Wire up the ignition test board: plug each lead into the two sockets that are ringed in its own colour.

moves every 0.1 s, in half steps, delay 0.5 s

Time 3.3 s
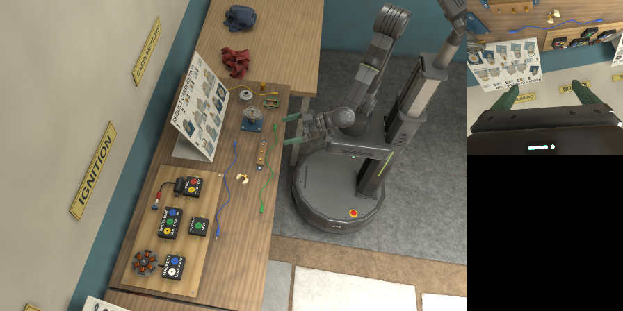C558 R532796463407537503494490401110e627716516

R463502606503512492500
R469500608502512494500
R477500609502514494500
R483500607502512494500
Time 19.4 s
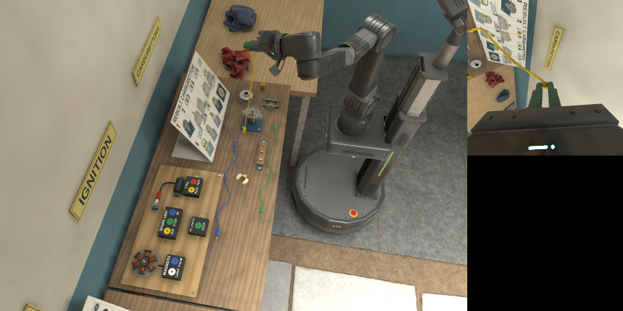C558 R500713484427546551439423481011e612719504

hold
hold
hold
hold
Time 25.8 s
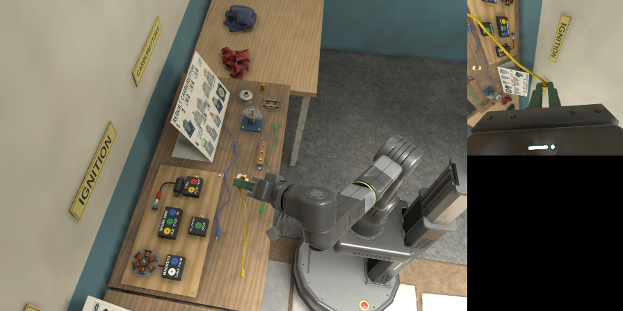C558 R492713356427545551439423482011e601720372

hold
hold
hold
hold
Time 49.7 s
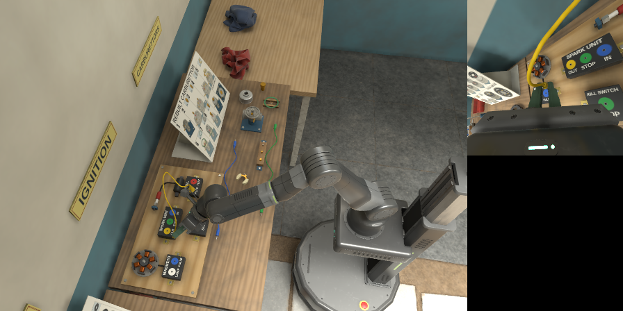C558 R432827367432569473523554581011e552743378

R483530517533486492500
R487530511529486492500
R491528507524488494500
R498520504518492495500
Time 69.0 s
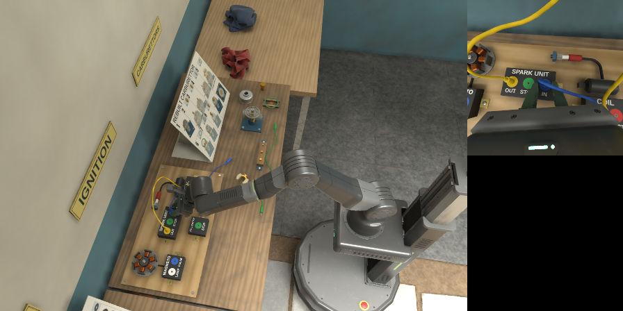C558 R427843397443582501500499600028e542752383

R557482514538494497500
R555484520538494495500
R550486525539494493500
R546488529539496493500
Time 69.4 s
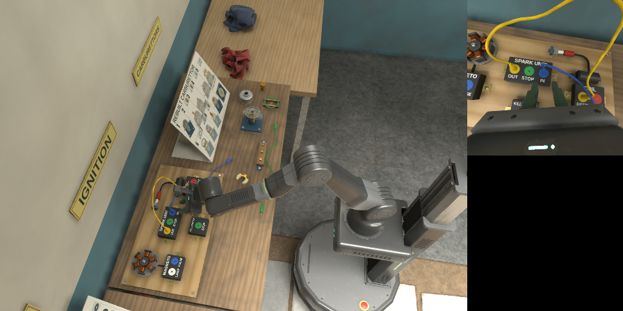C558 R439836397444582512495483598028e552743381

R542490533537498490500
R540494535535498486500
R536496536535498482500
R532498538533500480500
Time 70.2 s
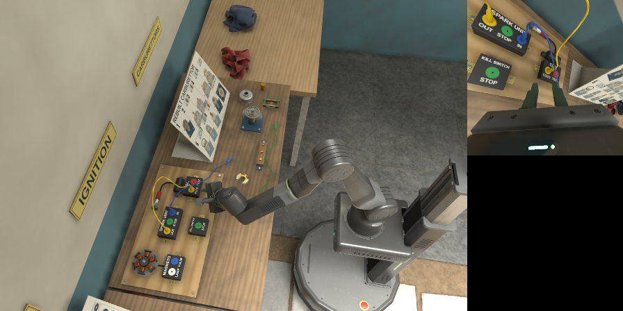C558 R459829409451571551483435574028e561736380

R519508541522504469500
R519508543520504467500
R515508543516504465500
R515510543513504463500
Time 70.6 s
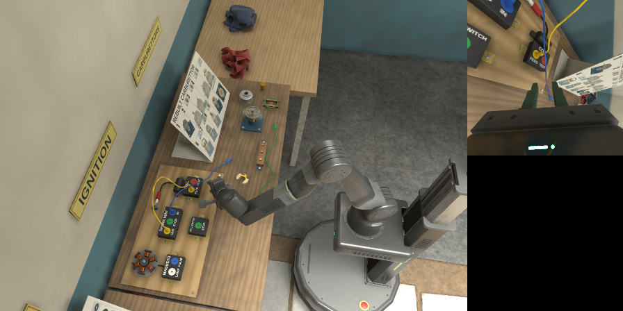C558 R465829419463565567471424558028e558738380

R513514541511504463500
R513514541507504462500
R513514541502506464500
R511516541500506464500
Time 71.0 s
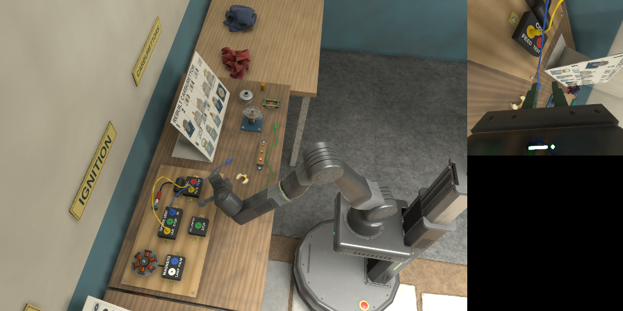C558 R469830428480560577454425547028e552742382

R511520541499504462500
R511522541495504462500
R511522539490506463500
R510524537488506465500
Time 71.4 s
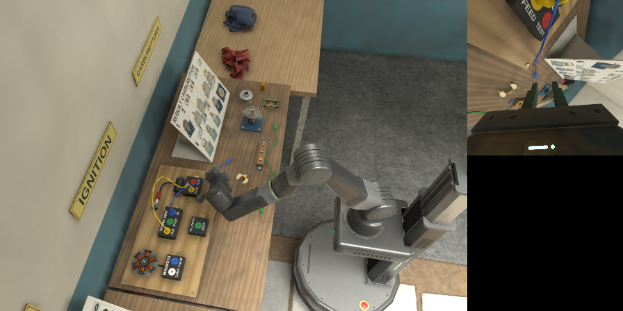C558 R472833438499559581435438544028e546748385

R510528535486504467500
R510532533484504467500
R510530529484504471500
R509526521484504477500
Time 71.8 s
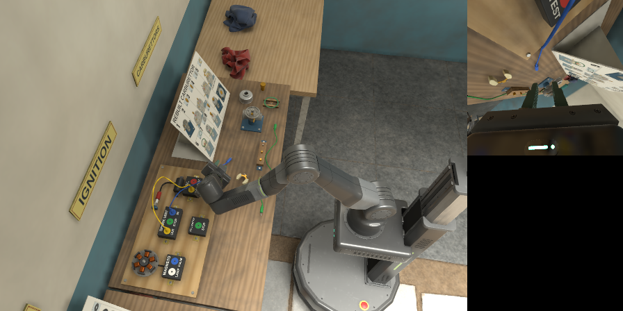C558 R475838448521559578421463549028e539756390

R507518513489502483500
R506514506493500489500
R504508502
hold
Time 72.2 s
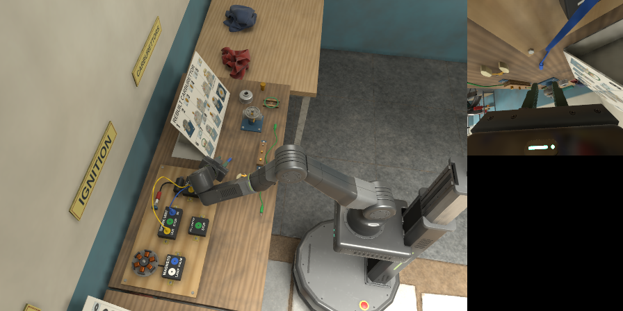C558 R476843455536560571417486554028e532765395

hold
hold
R504506502
R506514506
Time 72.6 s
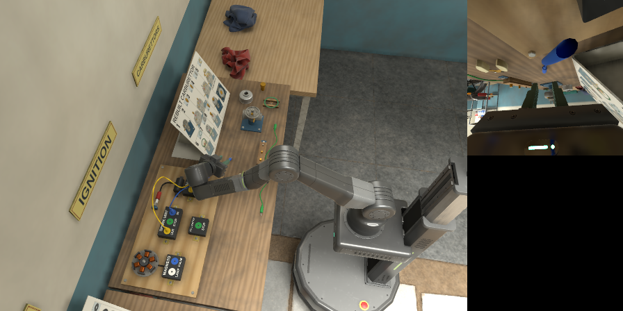C558 R477847458544561566417500556028e530768398

R509524513500498500500
R513530517
R513534517500498500500
R513536515
R509530511
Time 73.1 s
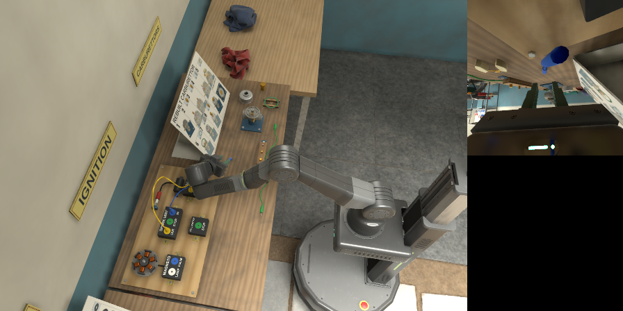C558 R478848459544561566417500556028e530769399

R506522506
R504514502
R502510500
hold
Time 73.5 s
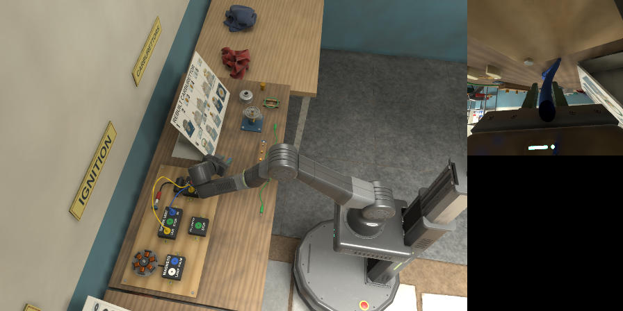C558 R480854463543561566416500554028e529770401

hold
R502504498500500500472
hold
hold
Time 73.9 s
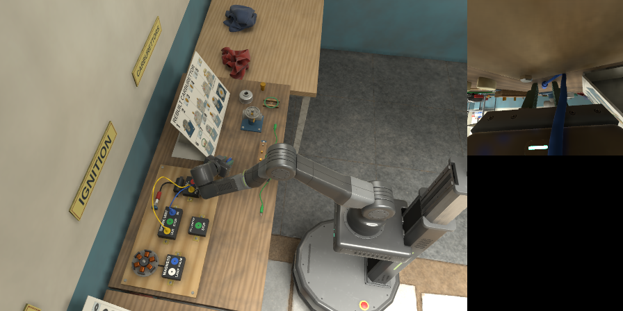C558 R481858465543561566416500554028e528772402

hold
hold
hold
hold
hold
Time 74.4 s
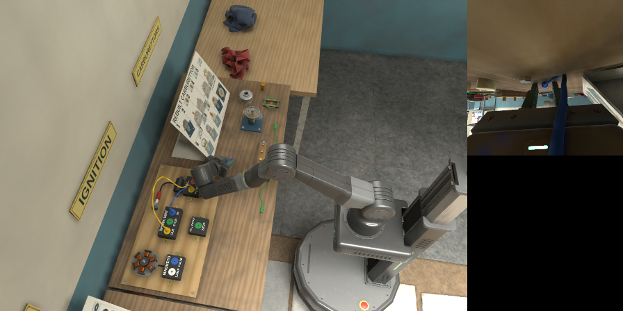C558 R481858465543561566416500554013e528772402

R499494492500500502500
R495482484502498504500
R488464471505498508500
R483454459509498515500
R479450449513496523500
R478452444514494529500
R476458440514494533500
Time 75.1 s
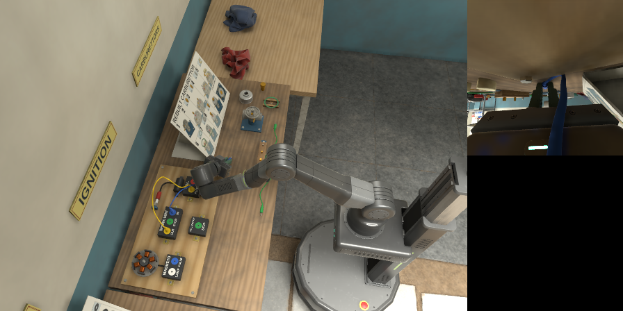C558 R481857464542562566416499554010e529770401

R476468440514494535500
R476472440512494537500
R474474440508494537500
R474476438503494538500
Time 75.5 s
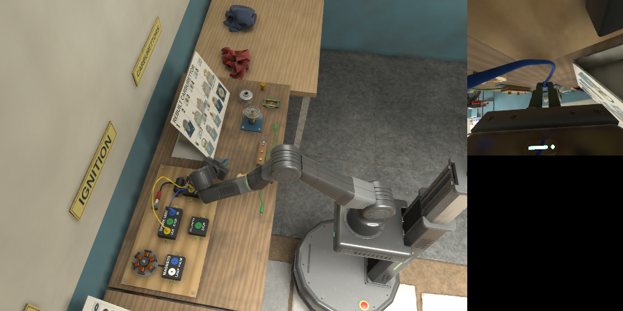C558 R477847455532561572416484551010e534762393

R474478436501494538500
R476480436497494538500
R474482436495494538500
R474482436493494538500
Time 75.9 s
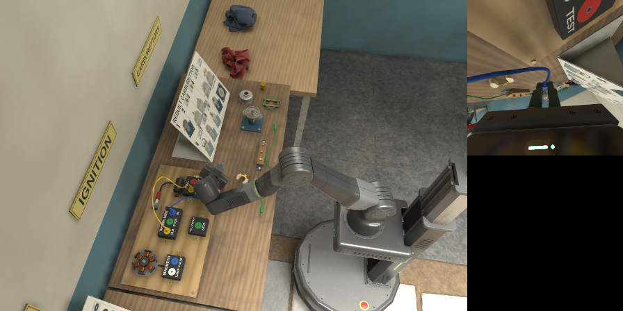C558 R470839441510560579423455544010e540755386

R474486436489494537500
R472486434485494537500
R472486434484494535500
R472488434482494533500
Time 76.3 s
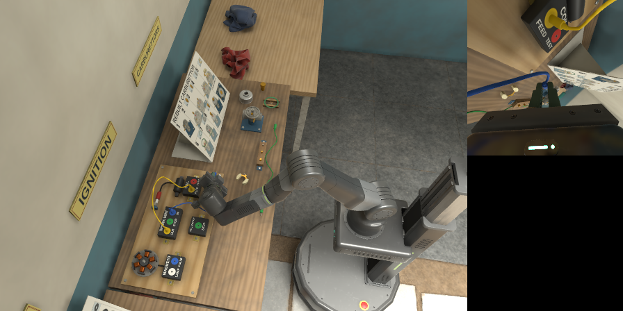C558 R466835429492561579435437542010e546749380

R472490434480494533500
R472492432476494530500
R472492432474494528500
R472492432472496526500
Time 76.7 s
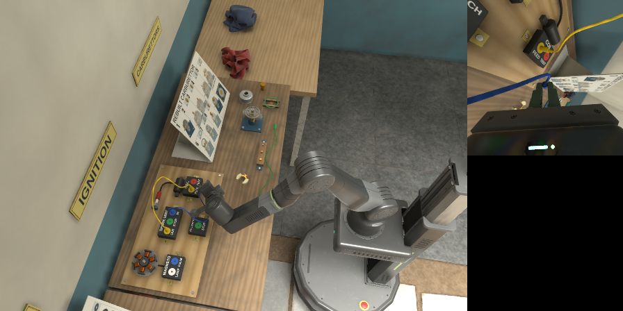C558 R460832415471562573453425546010e551745376

R473494430470496524500
R471494430466496522500
R471496428465496520500
R471498428465496516500
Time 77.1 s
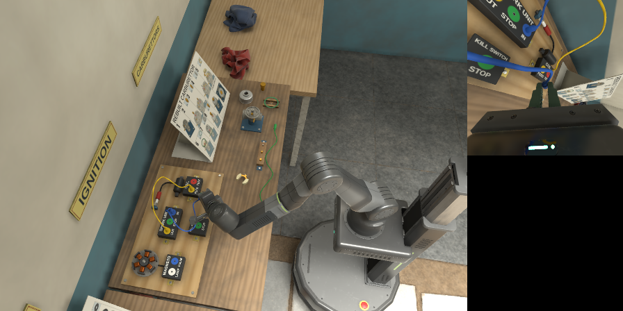C558 R454829401454564561468424556010e555742373

R471502426465496514500
R469504426463498510500
R471506424462498505500
R471508424462498503500
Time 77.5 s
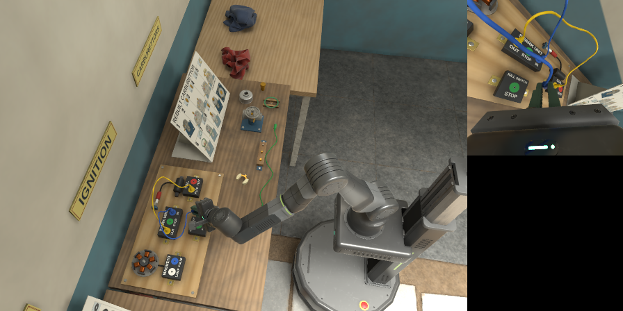C558 R447828387441567544480434573010e556741371

R471514426462500499500
R473522428462500495500
R476528432464500494500
R482532445468500492500
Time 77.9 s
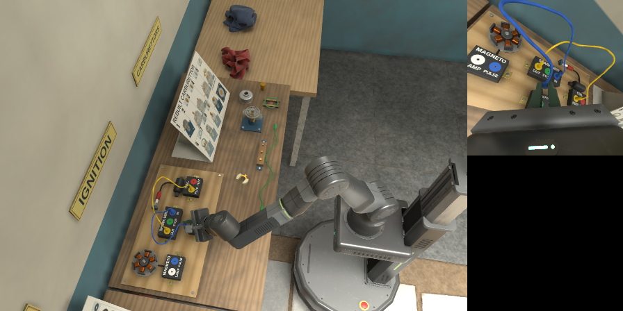C558 R441828371434571524483455588010e555743368

R485532459474500492500
R492528473482500493500
R497520486490500495500
R500510494
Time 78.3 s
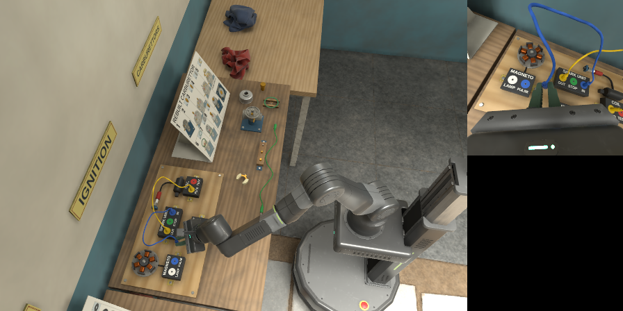C558 R434831356435576503483481597010e551747364

hold
hold
hold
R502508496
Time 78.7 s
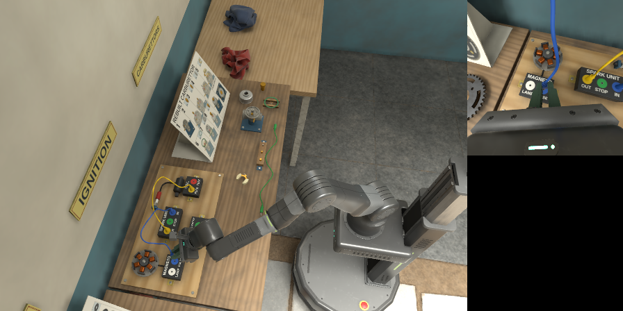C558 R431837348439579490483499598010e547752363

R502516496
R504524496
R504526496
R502524496
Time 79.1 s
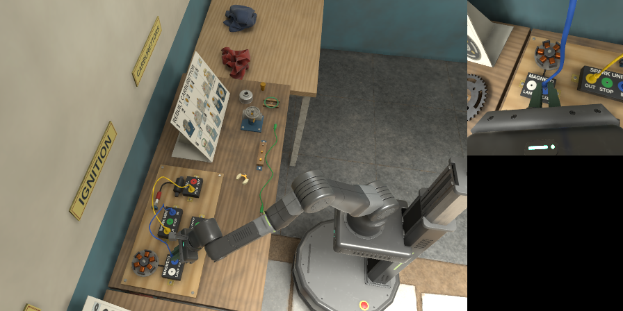C558 R431838348439579490483500598010e547752363

R500520496
R502514496
R502510496
hold
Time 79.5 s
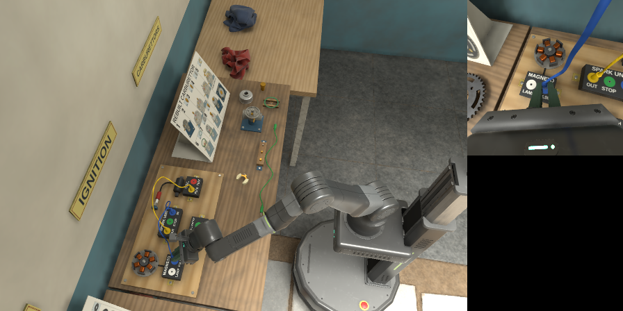C558 R432841348439579490483500598010e546753363

hold
R502508498
hold
hold
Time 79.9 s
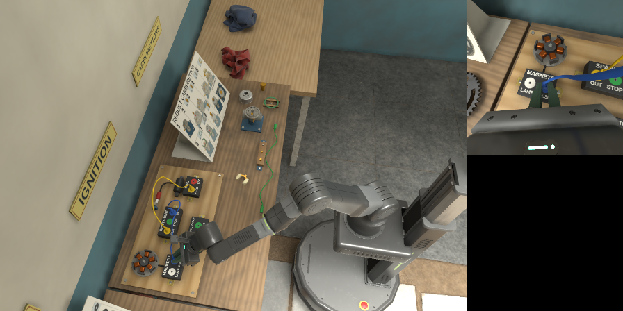C558 R432844348439579490483499598010e546754362

R502512496
R502518496
R502524496
R502528498
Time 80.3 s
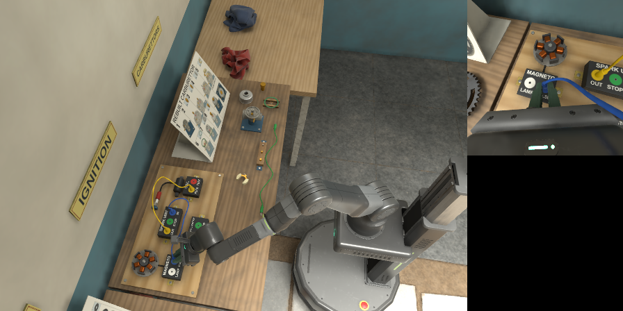C558 R432844348439578490483500598010e545754362

R502532498
R502534496
hold
hold
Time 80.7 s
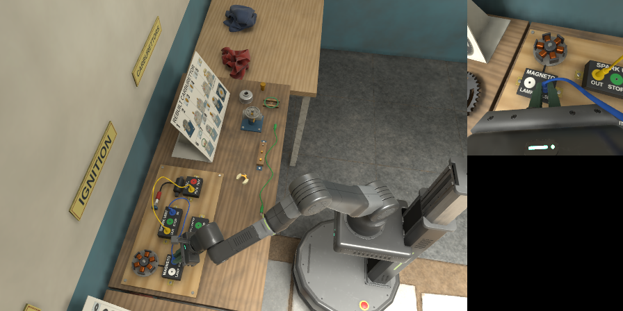C558 R432845348438578490483499598010e545754362

R502512496
R502502496
R502498496
hold
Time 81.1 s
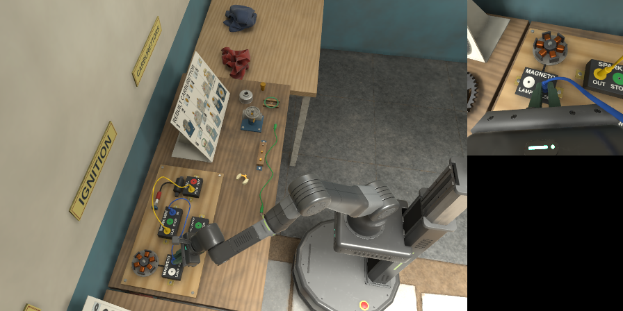C558 R432847348438577489483500598010e544755362

hold
R502498496500500500518
hold
hold
